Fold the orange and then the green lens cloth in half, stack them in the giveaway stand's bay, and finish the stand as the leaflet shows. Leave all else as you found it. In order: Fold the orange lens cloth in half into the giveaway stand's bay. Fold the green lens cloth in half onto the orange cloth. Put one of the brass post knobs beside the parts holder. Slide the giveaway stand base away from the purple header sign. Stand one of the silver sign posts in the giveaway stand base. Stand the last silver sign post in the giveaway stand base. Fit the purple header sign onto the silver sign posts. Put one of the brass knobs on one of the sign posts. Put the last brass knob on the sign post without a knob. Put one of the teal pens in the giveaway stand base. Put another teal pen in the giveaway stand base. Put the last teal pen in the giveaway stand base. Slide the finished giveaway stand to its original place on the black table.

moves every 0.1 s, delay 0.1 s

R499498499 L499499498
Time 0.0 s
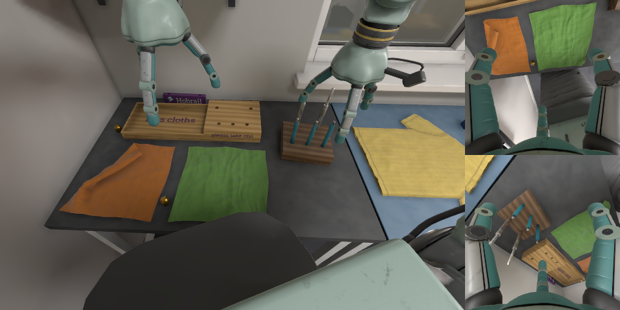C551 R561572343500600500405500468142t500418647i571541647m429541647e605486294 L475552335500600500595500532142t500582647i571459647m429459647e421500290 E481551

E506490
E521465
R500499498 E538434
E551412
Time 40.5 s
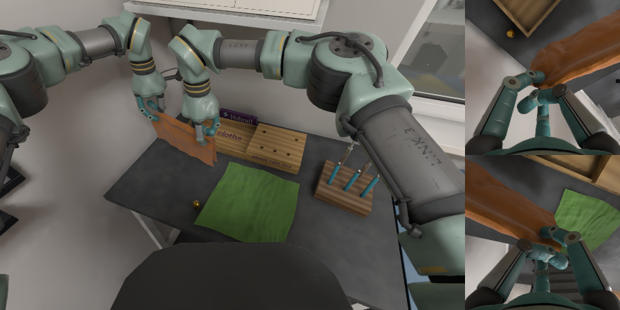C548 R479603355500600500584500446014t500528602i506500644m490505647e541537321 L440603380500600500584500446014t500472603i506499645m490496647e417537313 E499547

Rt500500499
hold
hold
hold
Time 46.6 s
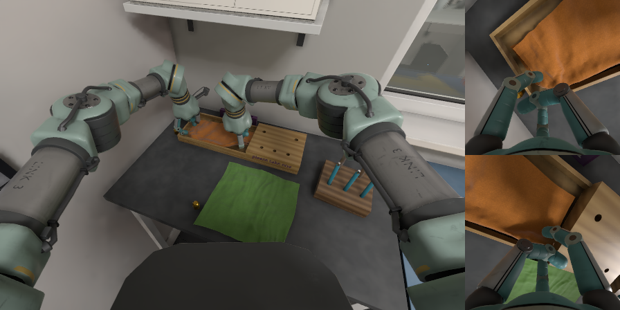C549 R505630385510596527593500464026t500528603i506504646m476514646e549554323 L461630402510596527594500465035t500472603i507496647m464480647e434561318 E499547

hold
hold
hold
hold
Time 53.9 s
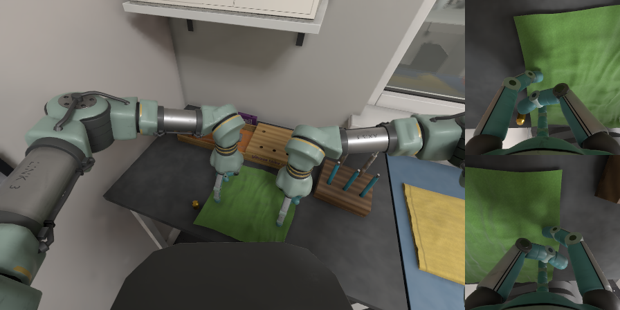C547 R539635330500600501557501418058t500528602i506504646m435538647e603555310 L495635348501600501599499511058t500471603i507496647m435463647e431556323 E499547

hold
hold
hold
Li497501498m512507502
Lm521512504
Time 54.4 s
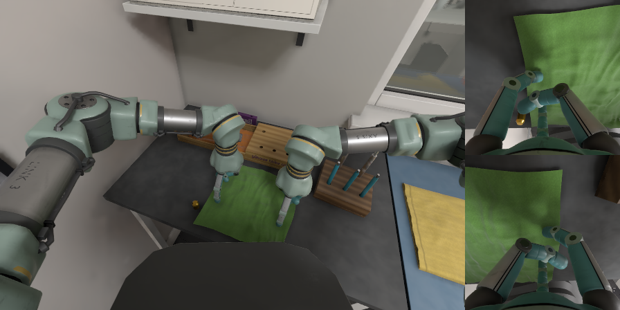C547 R539635330500600501557501418058t500528602i506504646m435538647e603555310 L495635348501600501599499511057t500472603i507496647m436463647e431557323 E499547

hold
Li499501499m521512502
Lm521512501
Lm521512500
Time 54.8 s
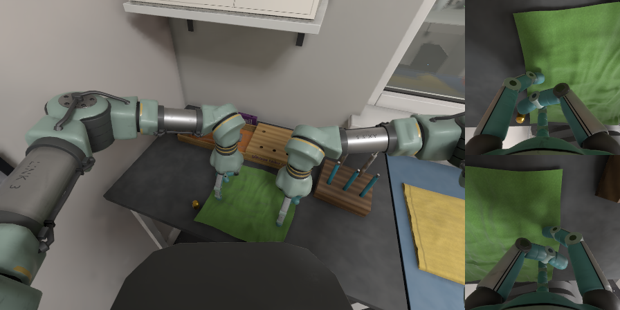C547 R539635330500600501557501418058t500528602i507504646m435537647e603555311 L495634348500600500599500511046t500471602i504498645m447470650e431556324 E499547

Lm519511500
L500501501m518510500
Lm517510500
Lm517510500
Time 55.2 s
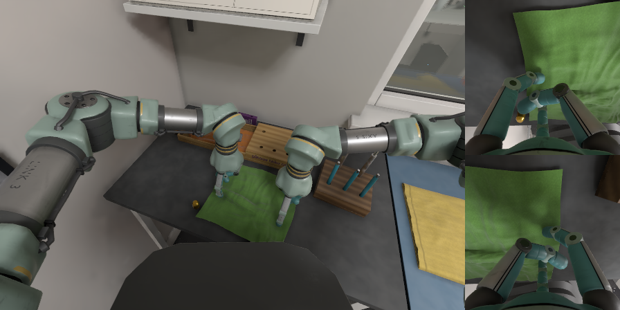C547 R539635330500600501557501418058t500528602i507504646m435537647e603555311 L495634348500600500599500511040t500472603i504498645m456474650e431556324 E499547

Lm517510500
Lm517510499
Lm518511499
L500502502502500499500m518511498
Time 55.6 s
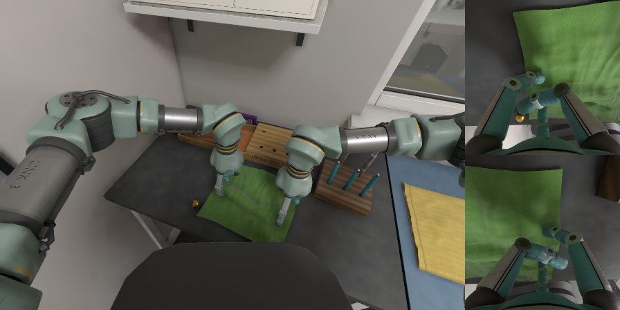C547 R539635330500600501557501418058t500528602i507504646m435537647e603555311 L495634348500600500599500511037t500471602i504498645m459476651e431556324 E499547

Ri497498498m510494501 Lm518511498
Rm521488504 Lm518511498
Rm521488503 Lm518510498
Rm521488502 Lm518510497
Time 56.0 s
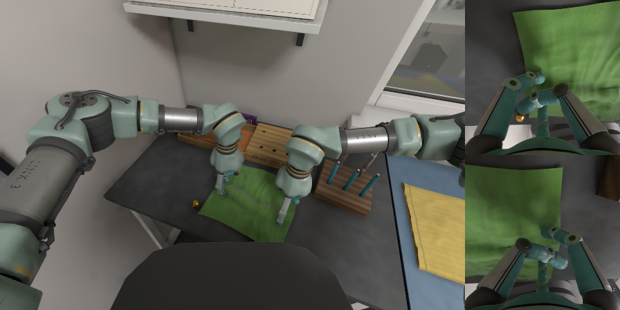C547 R539635330500600501557501418051t500528602i504503645m441534648e603555311 L495634348500600499599500511033t500471603i504498645m465480651e431556324 E499547

Rm520488501 Lm518510497
Rm519489501 Lm518510496
Rm518489501 Lm517510496
Rm518489501 Lm517509496
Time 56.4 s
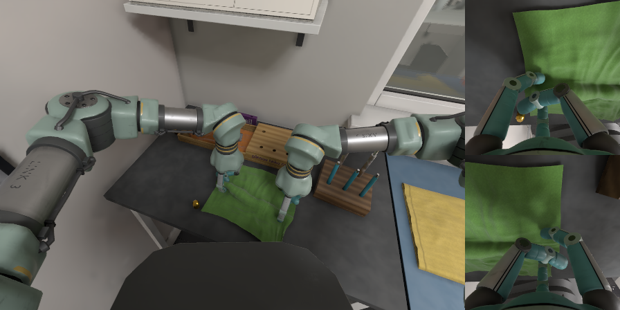C547 R539634330500600500557500418044t500528602i504502645m450529649e603555311 L495634348500600500599500511027t500471603i504498645m473485651e431556324 E499547

Rm518489500 Lm516509496
Rm518490500 Lm514507496
Rm518489500 Lm511506496
hold
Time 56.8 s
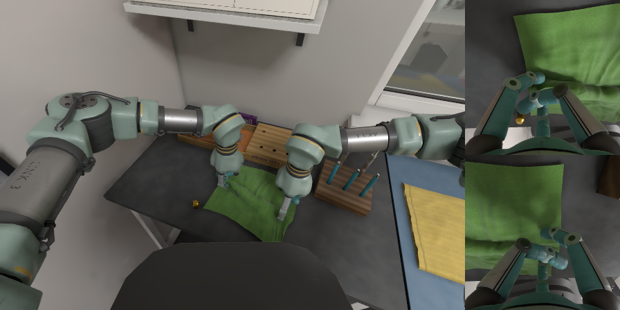C547 R539634329500600499558500418042t500528602i504502645m453527650e603555311 L495634348501600501599499511014t500472603i504498645m489494647e431557324 E499547

Rm519489499 Lt500500499
Rm519489499 Lt500500499
Rm519489499 Lt500500499
hold
R502501502m519489499
R502500502m519489499 Lt500500501
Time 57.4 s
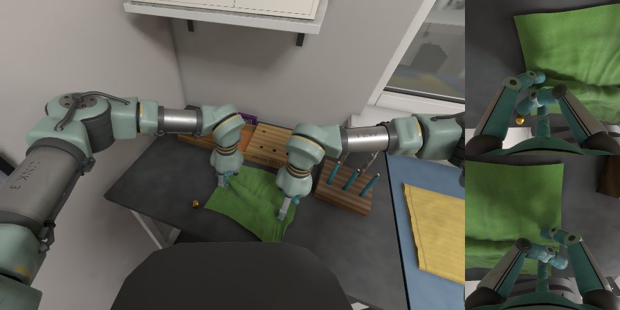C547 R539634329499600499558500418041t500528602i504502645m454526651e603555311 L495634348501600501599499511014t500472601i505499645m490495647e431557324 E499547

R502499503m519489499
Rm519489498
Rm519489498
Rm517490498
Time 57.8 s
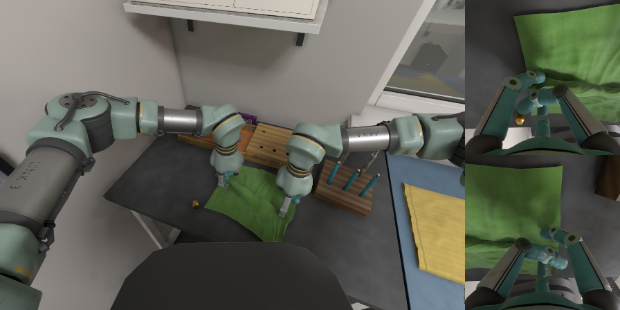C547 R539634329500600500557500418034t500528602i504502645m463521651e604555311 L495634348501600501599499511014t500472602i505499645m490495647e431557324 E499547

Lt500500499
Rm517490497
Rm518490497 Lt500500499
Rm518490496
R501500502m518490496
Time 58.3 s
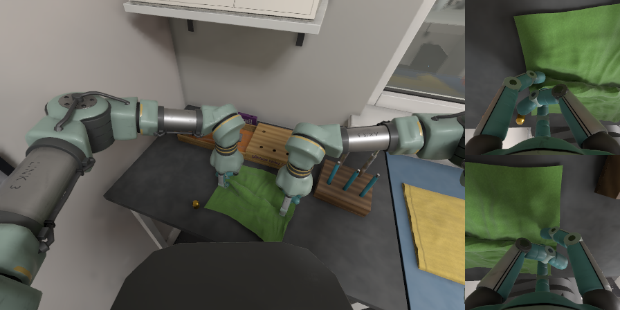C547 R539634329500600500558500418030t500528602i504502645m468518652e604555311 L495634348501600501599499511014t500471601i505499645m490495647e431557324 E499547

Rm518490495 Lt500500501
Rm518490495
Rm518490495
hold
Rm517490495
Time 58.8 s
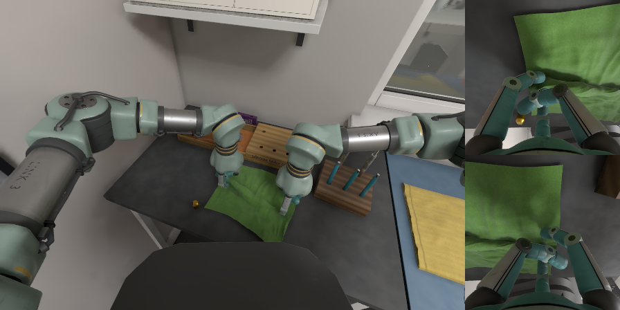C547 R539634329500600500558500418026t500528602i504502645m474515651e604555311 L495635348501600501599499511014t500471602i505499645m490495647e431557324 E499547

Lt500500499
hold
Rm517490495
Rm506497496
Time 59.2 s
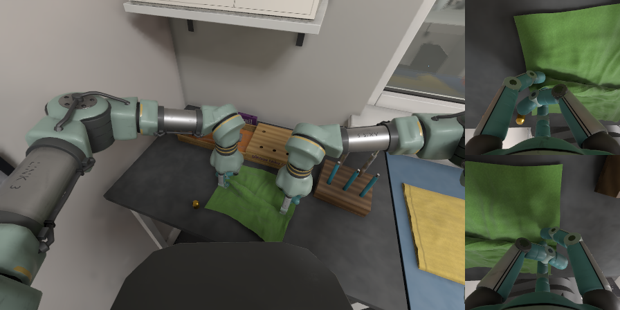C547 R539634329500600500557500418025t500528602i504502645m475515651e604555311 L495634348501600501599499511014t500471601i505499645m490495647e431557324 E499547

Rm518490494
R501500503 Lt500500501
Rm516490495
Rm517490495
Rm517490494
